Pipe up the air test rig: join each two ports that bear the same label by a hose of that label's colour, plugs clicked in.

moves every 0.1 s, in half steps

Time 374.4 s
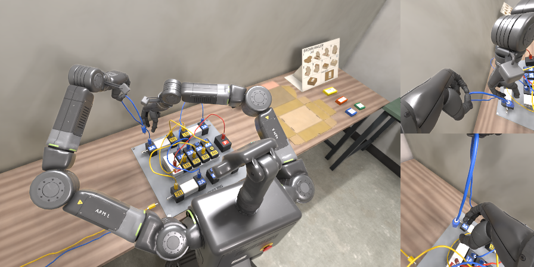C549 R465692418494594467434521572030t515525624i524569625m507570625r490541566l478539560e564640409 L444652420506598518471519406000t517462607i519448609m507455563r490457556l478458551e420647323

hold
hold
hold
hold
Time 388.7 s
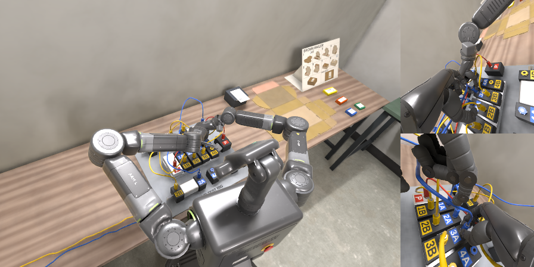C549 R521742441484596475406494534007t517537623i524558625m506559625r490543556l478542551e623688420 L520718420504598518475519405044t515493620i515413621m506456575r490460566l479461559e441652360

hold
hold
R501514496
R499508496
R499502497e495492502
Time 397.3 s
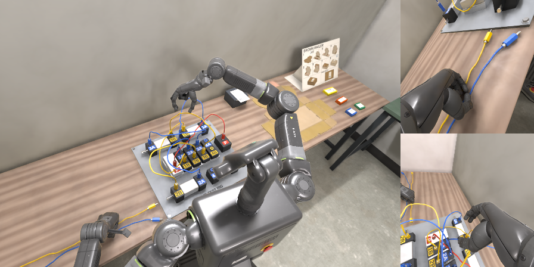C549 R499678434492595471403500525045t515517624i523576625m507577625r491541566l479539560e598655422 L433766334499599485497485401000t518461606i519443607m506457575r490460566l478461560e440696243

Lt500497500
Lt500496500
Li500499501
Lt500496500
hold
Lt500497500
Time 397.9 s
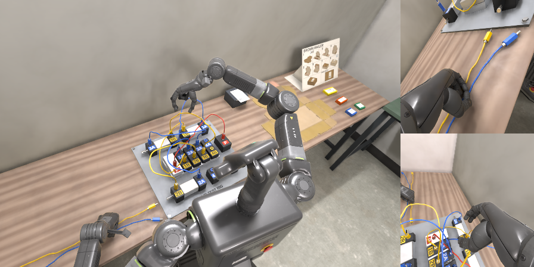C549 R499678434492595471403500525045t515517624i523576625m507577625r491541566l479539560e598655422 L433766334499599485497485401000t518456606i519441607m506457575r490460566l478461560e440696243

L503494497t500501500
L503474497t500499498i500502499m500500499r500500499l501500499e494478498
L496446501t501496497i501506498m500500497r500500497l501500497e492468497
L483416507t501493496i501507496e494476498
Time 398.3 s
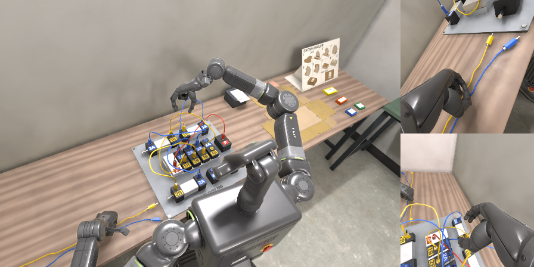C549 R498678434492595471403500525045t515517624i523576625m507577625r491541566l479539560e598655422 L432758334499599484497484401000t518455605i519443607m506457573r490460564l479461558e439693242

L476398509500502500500i501506497m500500497r500500497l501500497e498490499
L480394510501502498500m500500497r500500497l501500497e495502507
L487390512503504497500t501496498i501504498m500500497r500500497e490502509
L499390515506508496500t500499500i500501500m500500497r500500497l500500498e485498514
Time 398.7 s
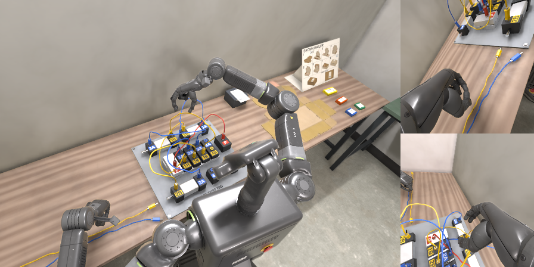C549 R499678434492595471403500525045t515517624i523576625m507577625r491541566l479539560e598655422 L428736336500599487494487401000t518455605i519443607m506457569r490460561l479461555e438692243

L511392517508510494500m500500497r500499498l500499498e483502517
L521392520510512495500m500499498l500499499e478502526
L531394521511514493500r500498500l500499500e472496531
L538398524514516490500m500500501l500500501e470496532
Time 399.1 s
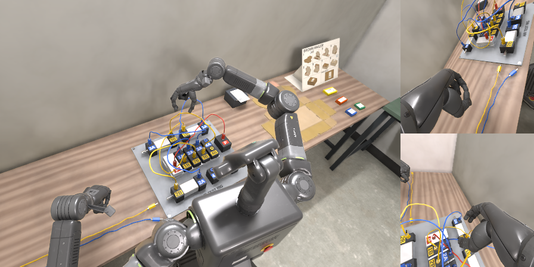C549 R499678434492595471403500525045t515517624i523576625m507577625r491541566l479539560e598655422 L433714340503600494484495401000t518455606i519443608m506456566r490459559l479460554e434692247

L541400527517518489500
L543402530517520489500r500500501
L538404532518520489500
L533410533518520489500
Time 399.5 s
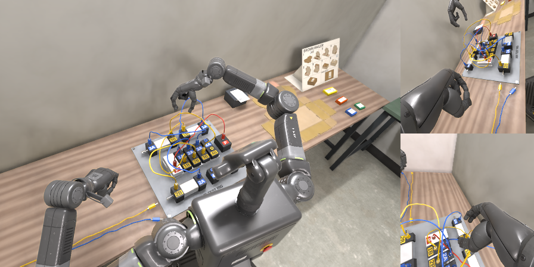C549 R499678434492595471403500525045t515517624i523576625m507577625r491541566l479539560e598655422 L441693347510599507471509405000t518455606i519443608m506456567r490459560l479460554e427688255

L529414531517518489500
L526420530514516490500
L521428526513514492500
L519434526513512494500
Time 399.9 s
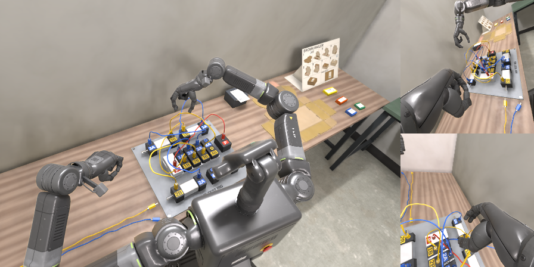C549 R499678434492595471403500525045t515517624i523576625m507577625r491541566l479539560e598655422 L446677354518597515461521410000t518455606i519443608m506456567r490459560l479460554e421682264

L517442523511510493500
L516448520508510494500
L514448520508510494500
L514444520510510495500
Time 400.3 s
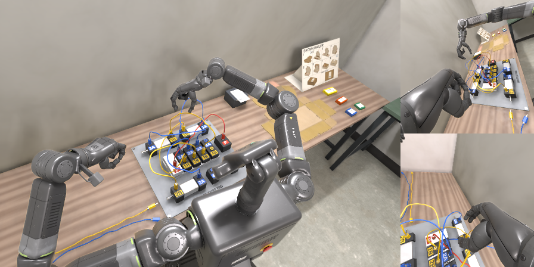C549 R499678434492595471403500525045t515517624i523576625m507577625r491541566l479539560e598655422 L449666359523595520456529415000t518455606i519443608m506456567r490459560l479460554e418677270

L517438523510510495500
L521430526510510495500
L523418531511512493500e491456545
L526410534513514492500e493446551
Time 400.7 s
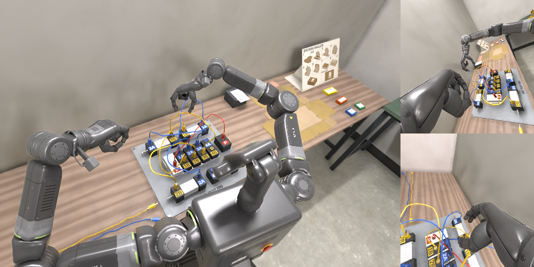C549 R499678434492595471403500525045t515517624i523576625m507577625r491541566l479539560e598655422 L452650365529592526450537422000t518455606i519443608m506456567r490459560l479460554e415670279

L527404537515514493500
L527402537513514492500
L527400537513514492500
L527404537513514492500
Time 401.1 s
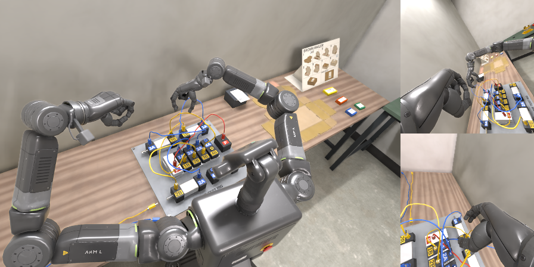C549 R499678435492595471403500525045t515517624i523576625m507577625r491541566l479539560e598655422 L458630373537588531445547432000t518455606i519443608m506456567r490459560l479460554e414658292

R501498498 L527404537515514493500e512446557
R498498495 L525406536515514493500e516444556
R486498491500504500500 L525412532513514494500e521448556
R470500483500508500500 L524418529511512493500e522454552
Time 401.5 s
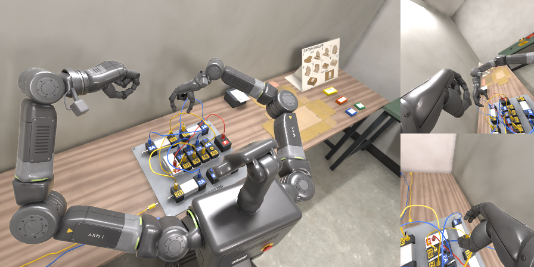C549 R496678433492595471404500527045t515517624i523576625m507577625r491541566l479539560e597654422 L463611381544583535440556443000t518455606i519443608m506456567r490459560l479460554e417646305

R455504476500512500500 L522426527510510495500e523462555
R445504470500516500500 L519432526510510495500e522470558
R441506469500518500500 L517442523508508494500e521476554
R439502468499516502500 L517448519508508496500e523480550
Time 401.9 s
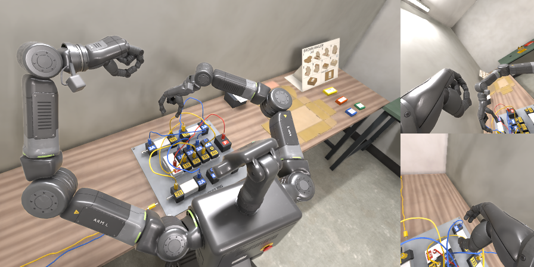C549 R484680427489595472407500538045t515517624i523576625m507577625r491541566l479539560e589651421 L466597387550579537439562450000t518455606i519443608m506456567r490459560l479460554e422639316

R439504468500516500500 L516456514508506496500e522482541
R439502468502516501500 L512462513505504498500
R448502472502514501500 L509470510505504498500
R459502477499512502500 L511476506
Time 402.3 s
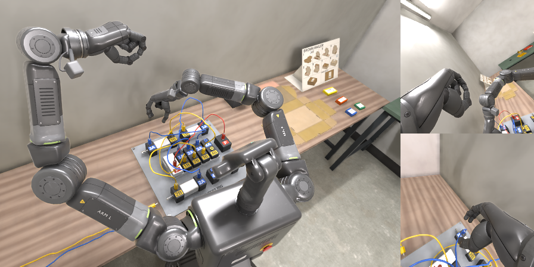C549 R471681421486595473412500547045t515517624i523576625m507577625r491541566l479539560e579648418 L468590390553576538438565455000t518455606i519443608m506456567r490459560l479460554e426635323

R476502485499508502500 L509484503503502499500
L508490503
hold
hold
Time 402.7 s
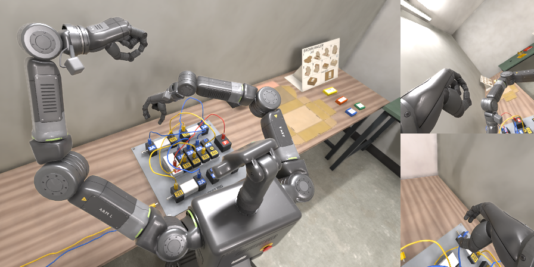C549 R469681420485595473413500549045t515517624i523576625m507577625r491541566l479539560e576648417 L468589391553576538438565456000t518455606i519443608m506456567r490459560l479460554e428634325

R503496499 L503498497
hold
hold
L504498495
